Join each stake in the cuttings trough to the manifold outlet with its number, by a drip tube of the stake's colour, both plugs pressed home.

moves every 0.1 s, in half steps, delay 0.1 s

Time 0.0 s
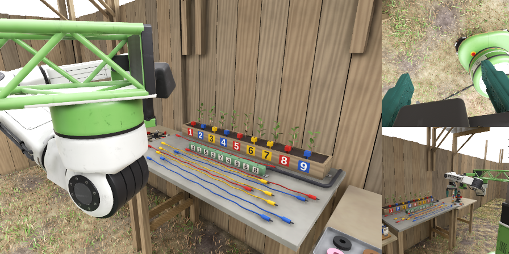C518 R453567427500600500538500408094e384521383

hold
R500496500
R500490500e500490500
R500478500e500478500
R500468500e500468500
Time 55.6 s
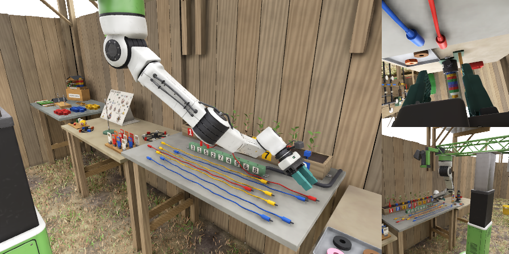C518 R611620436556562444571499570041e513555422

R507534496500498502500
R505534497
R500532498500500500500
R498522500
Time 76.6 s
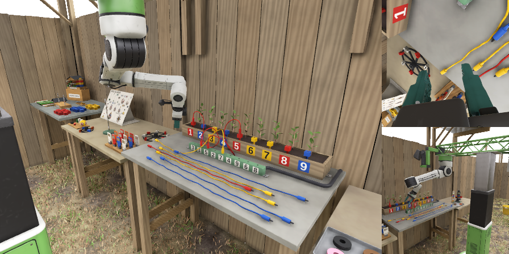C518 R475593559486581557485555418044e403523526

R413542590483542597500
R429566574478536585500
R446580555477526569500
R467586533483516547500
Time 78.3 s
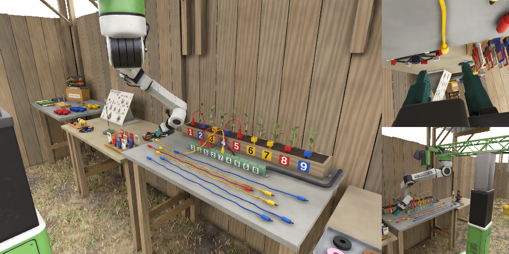C518 R446619589450562561423500437044e422520534

R474498525502508500500
R494498507500504500500
hold
hold
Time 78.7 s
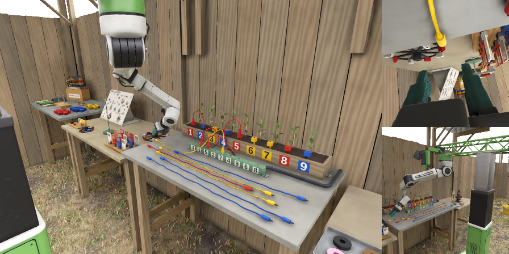C518 R443618592453562563420500440044e419520533

hold
R500504500500500500477
R500508502
R497518505
R494528507
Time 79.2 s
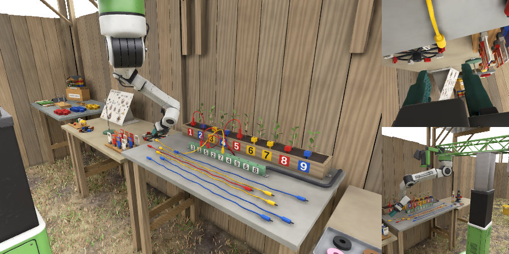C518 R443619592453562563420500440041e419521533

R494534507
R496536507
R497534505
R498532501
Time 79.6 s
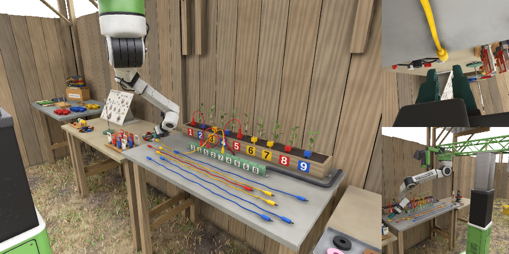C518 R441626594453562563420500440021e421526532

R500522500
R500512500502500500500
R500504500
hold
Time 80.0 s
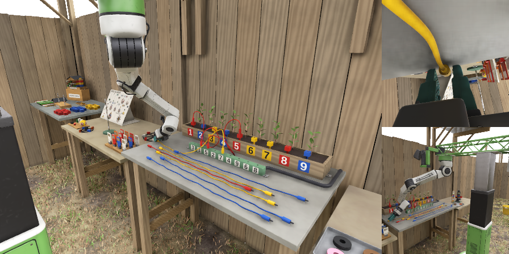C518 R441631595453561563420500440021e423530531

hold
R500500498500500500479
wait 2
R500498500
hold
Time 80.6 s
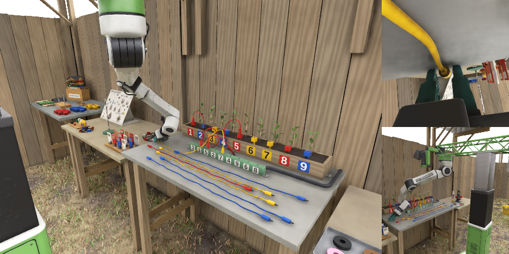C518 R441631594452561563420500440018e423531531

hold
hold
hold
R500480500
R500454498
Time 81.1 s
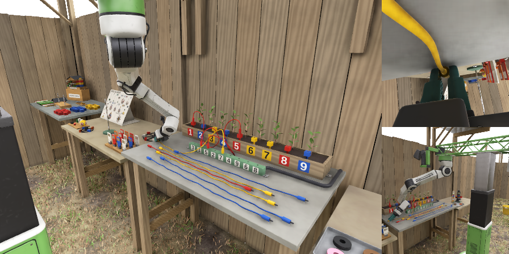C518 R441631594453561563420500440012e423530531

R505406495
R511362490500500498500e457398516
R524338479499498496500e438406502
R535336465500498492500e415454476
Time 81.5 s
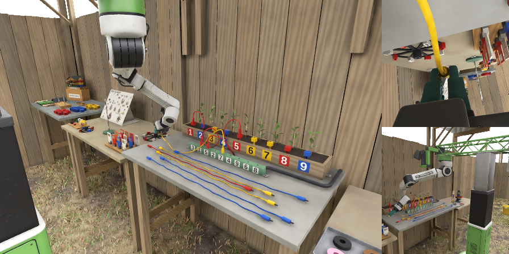C518 R443613593453561564420501440012e417517534

R550354452502498484500e423490467
R563380441504498476500e450498476
R585430430504496466500e483500492
R601474419502494455500e503524497
